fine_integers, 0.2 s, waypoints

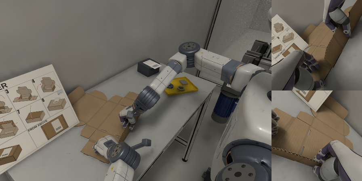R 494 -35 23, -15 1 -99, 99 -3 -15, 0, tips 11 37 123, 20 47 122, 4 52 123, -13 54 121, -29 56 110. L 483 124 20, 21 -10 -97, -89 39 -23, 30, tips 16 -24 125, 21 -69 125, 4 -69 125, -13 -70 122, -27 -72 109. Base. Camera 171 491 675, 41 -71 -57, -84 -54 7
49430,-3487,2283,-21748,-21019,1586,0,1144,3720,12277,2030,4729,12237,357,5178,12267,-1331,5440,12127,-2896,5598,11044,48289,12391,2027,-16449,25217,-3048,3024,1580,-2421,12451,2105,-6949,12528,415,-6941,12543,-1259,-6952,12186,-2703,-7240,10918,0,0,0

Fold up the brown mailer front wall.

49835,-3663,2091,-21834,-20892,1594,0,2032,7473,10165,1944,3242,11369,453,4620,11955,-1176,4806,11921,-2940,5374,10989,49113,12576,1576,-16356,25094,-3100,1487,1079,-4132,11964,2104,-6876,12581,413,-6936,12546,-1261,-6948,12189,-2708,-7223,10918,-2,-12,-4
